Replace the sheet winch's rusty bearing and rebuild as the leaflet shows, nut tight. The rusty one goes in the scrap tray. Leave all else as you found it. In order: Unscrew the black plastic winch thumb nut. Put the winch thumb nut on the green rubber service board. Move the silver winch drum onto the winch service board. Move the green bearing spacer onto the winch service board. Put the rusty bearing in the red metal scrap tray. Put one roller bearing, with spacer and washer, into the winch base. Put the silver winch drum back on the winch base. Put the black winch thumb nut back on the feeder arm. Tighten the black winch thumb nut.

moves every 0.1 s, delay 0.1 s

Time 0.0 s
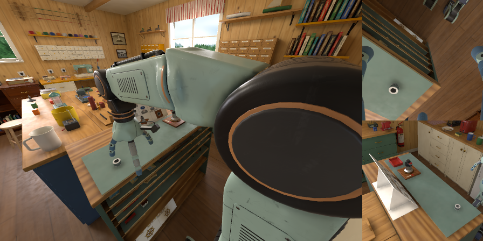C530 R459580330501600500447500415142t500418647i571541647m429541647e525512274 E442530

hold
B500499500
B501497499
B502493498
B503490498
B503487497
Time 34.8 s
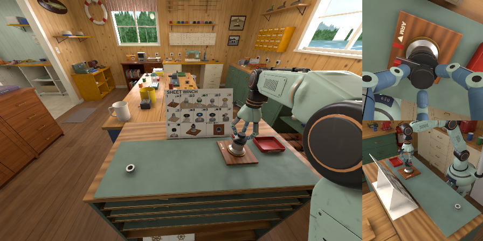C535 R574594361500600500591500459042t500471647i525515646m475514646e559525276 E498534

R500500500500554500500
R500500500500553500500
R500500500501554500500
R500500500501547500500
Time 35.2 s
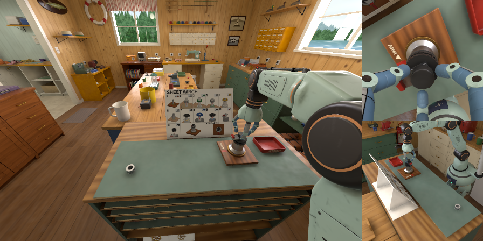C535 R574594361500600500543500410042t500471647i525515647m475514646e559524275 E498534

R500501500500532501500
R500502500500518501500
R500501500500507500500
hold
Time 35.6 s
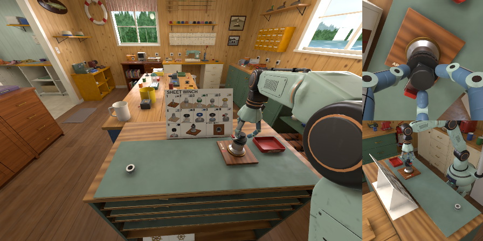C535 R574595361500600500502500400042t500471647i525515647m475514646e559524275 E498534

hold
Rt500506500i491495500m509495500
hold
Rt500506500i496498500m504498500
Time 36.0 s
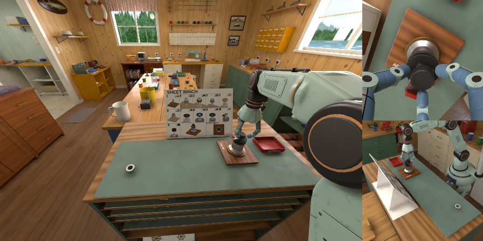C535 R574595361500600500502500400035t500474647i522513647m478513647e559524275 E498534

Rt500502499i498499499m502499499
Rt500507497i492495496m509495496
Rt500512494i485491492m516491492
Rt500515493i481489490m519489490
hold
Rt500514494
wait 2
R500500500500479500500
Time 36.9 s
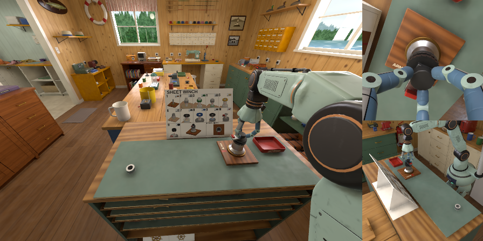C535 R574595361500600500502500400030t500477646i519512646m480512646e559524275 E498534

R500500500500457499500
R500500500500447499500
R500500500499447499500
R500500500499448500500
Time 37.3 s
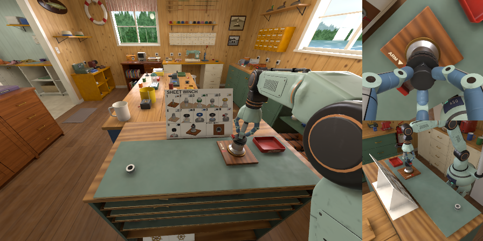C535 R574595361500600500559500419029t500477646i519512646m480511646e559525276 E498534

R500500500500447500500
R500500499500448500500
R500500499500448499500
R500500500500448499500
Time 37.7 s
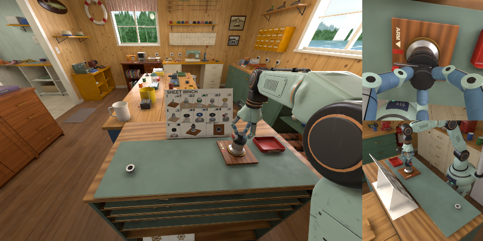C535 R574595361500600500599500485029t500477646i519512646m480511646e559525275 E498534

R500500500500447499500
R500500500500448499500
R500500499500448499500
R500500499499447499500
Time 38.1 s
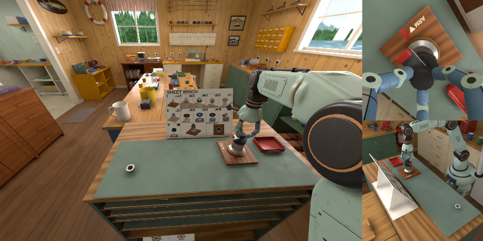C535 R574595361500600500580500559029t500477646i519512646m480511646e559524275 E498534

R500500500499448499500t500513495i483488491
R500501500500447500500
R501501499500448500500
R501500500500447499500
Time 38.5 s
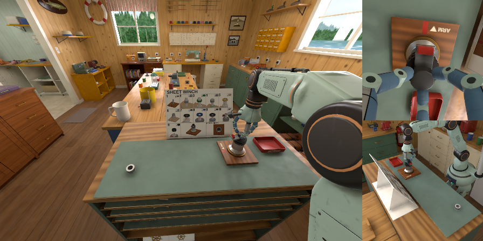C535 R574595361500600500515500599030t500477646i519512646m480512646e559525276 E498534

R500500500500447499500
R500501500500448500500
R500501500500448500500
R500501500500448499500
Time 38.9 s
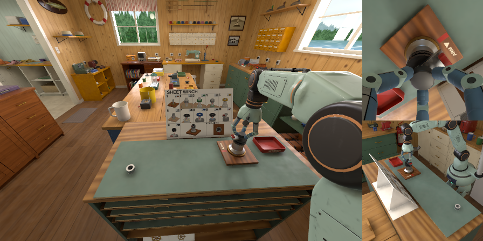C535 R574594361500600500440500580030t500477646i519512646m480512646e559525276 E498534

R500501500500448499500
R501501500500447499500
R501501500500447500500
R500501500500447500500
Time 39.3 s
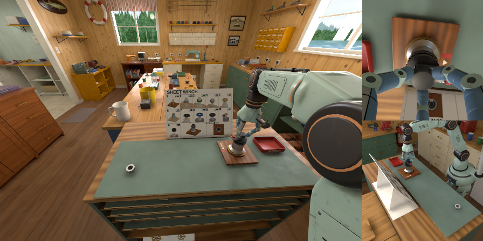C535 R574594361500600500401500515030t500477646i519512646m480512646e559525276 E498534

R500501500500447499500
R500501500500448499500
R500501500500447500500i483487491
R501501500500448500500
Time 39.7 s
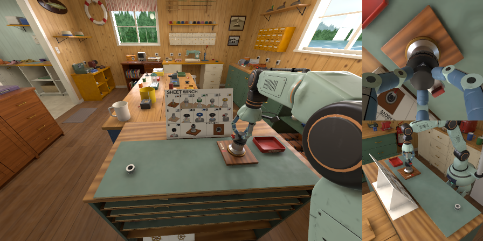C535 R574594361500600500420500440030t500477646i519512646m480511646e559525276 E498534

R501501500500451500500t500510496i487490493m514493493
R500501500500469500500t500503499i496497498m505497498
R500501500500489500500t500499500i501501500m499500500
Rt500497500i503502500m497501500
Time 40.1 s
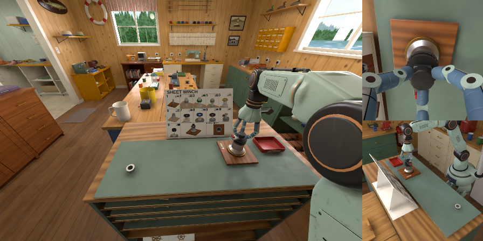C535 R574594361500600500464500407031t500476646i520512646m479512646e559525275 E498534

Rt500496500i504502500m497502500
hold
Ri503501500m498502500
hold
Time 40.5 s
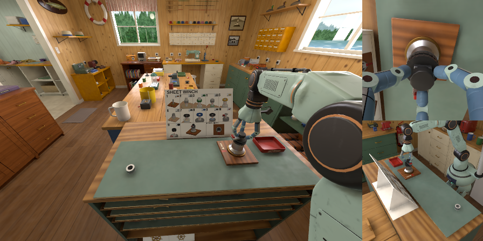C535 R574595361500600500465500406039t500472646i524514646m476514647e559525275 E498534

R500499500500502500500
R500499500500508500500
R500499500500517500500
R500499500500533500500
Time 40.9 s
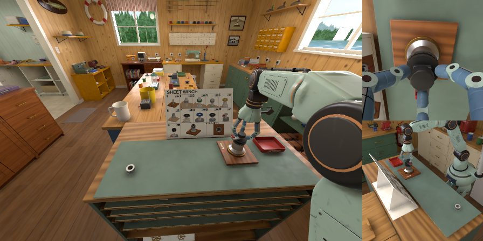C535 R574594361500600500453500412041t500472646i525515646m475514647e559525275 E498534

R500499500500547500500t500499500
R500500500500552500500
R500500500500552501500
R500500500500554501500
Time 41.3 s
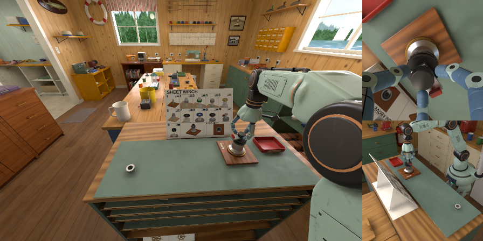C535 R574594361500600500406500466041t500471646i525515646m475514647e559524275 E498534

R500500500500553500500
R500500500500553500500
R500500500500554501500
R500500500500553501500
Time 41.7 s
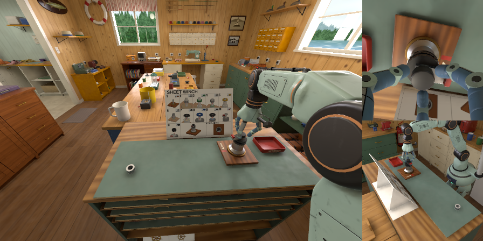C535 R574594361500600500410500544041t500471646i525515646m475514647e559524275 E498534

R500500500500553500500
R500500501500553500500
R500500500500553501500
R500500500500552501500
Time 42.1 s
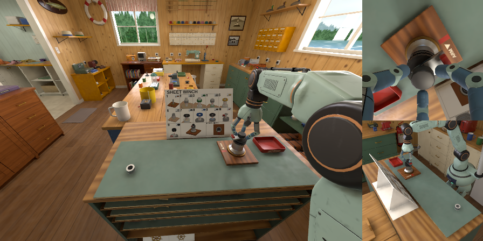C535 R574594361500600500479500598041t500471646i525515646m475514647e559525276 E498534

R500500500500552500500
R500500500500553500500
R500500500501554500500
R500500500501554500500
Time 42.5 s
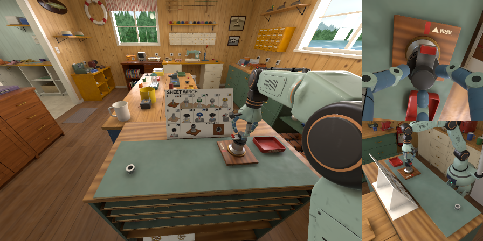C535 R574594361501600500556500583041t500471646i525515646m475514647e559525275 E498534

R500500500500552501500
R500500500500552501500
R500500500500553500500
R500500500501554500500
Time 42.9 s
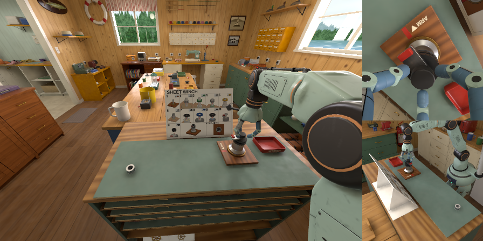C535 R574594361500600500596500528041t500471646i525515646m475514647e559525276 E498534

R500500500501553501500
R500500500500554501500
R500500500500554500500
R500500500500553500500
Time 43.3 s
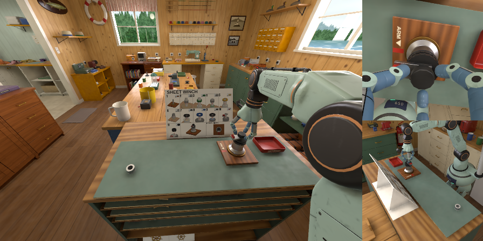C535 R574594361500600500587500450041t500471646i525515646m475514647e559525275 E498534

R500500500500550501500
R500501500500539500500
R500501500500525500500
R500500500500512500500
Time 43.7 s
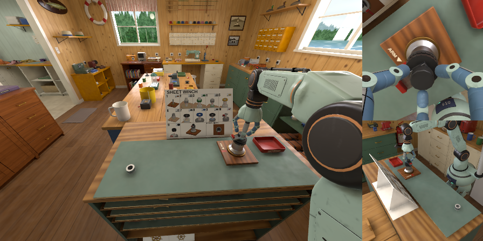C535 R574594361500600500543500410041t500471646i525515646m475514647e559525276 E498534

R500500500500504500500
hold
Rt500506500i496497500m504497500
Rt500510500
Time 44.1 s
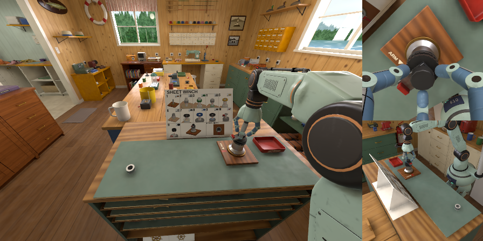C535 R574594361500600500542500409040t500472646i524514646m476514647e559525276 E498534

Rt500505500m504498500
Rt500499500i496498500m504498500
Rt500504499i497498499m503498499
Rt500510497i491495496m509495496
Rt500516494i485491492m515491492
Rt500516493i483490491m517490491
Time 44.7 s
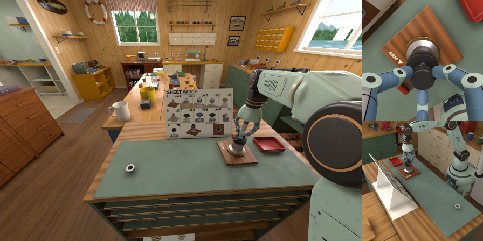C535 R574594361500600500542500409030t500477647i520512646m480511646e559525276 E498534

hold
R501500499500496500500
R501500499500478500500
R500500499500459500500
R500500500500448499500
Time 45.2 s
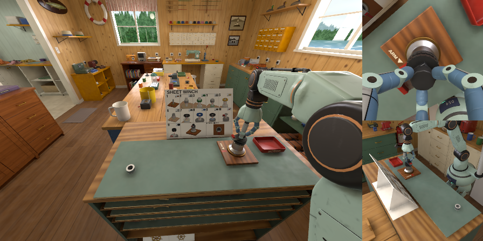C535 R574594361500600500560500420029t500477647i520512646m479510646e559525275 E498534

R500500500500446499500
R501500499500446499500
R501500499500448500500
R501500500499447500500
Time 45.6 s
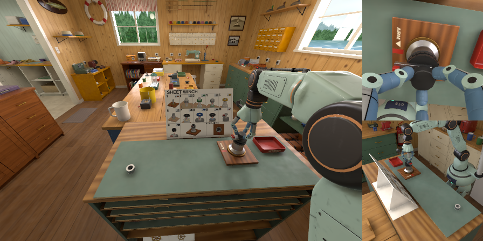C535 R574594361500600500599500487029t500477647i520512646m480510646e559524275 E498534

R501500500499447499500i484488492m517492492
R500500500500447499500
R500500500500447500500
R501500500500447500500
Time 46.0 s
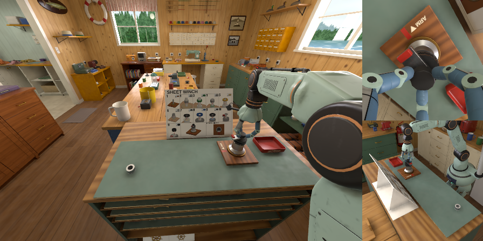C535 R574594361500600500573500569029t500478646i520512646m480511646e559525276 E498534

R501500500500446499500
R500500500500447499500
R500500500500447500500
R500500500500447500500
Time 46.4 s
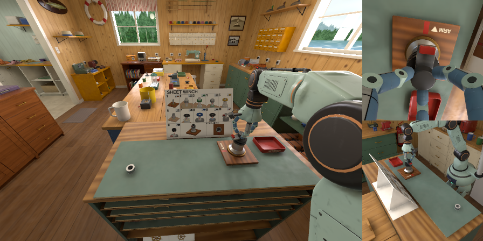C535 R574594361500600500502500600029t500478646i520512646m480511646e559524275 E498534

R500500500500447499500
R500500500500448499500
R500500500500447499500
R500501500500447499500
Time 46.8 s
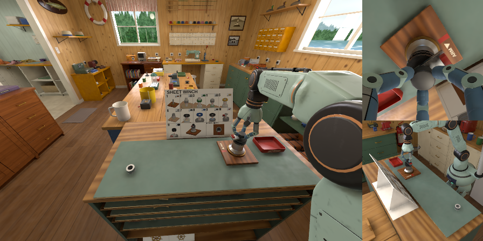C535 R574594361500600500430500572029t500478646i521512646m480512646e559524275 E498534

R500501500499447499500
R500500500499447499500
R500500500500451500500
R500500500500469500500
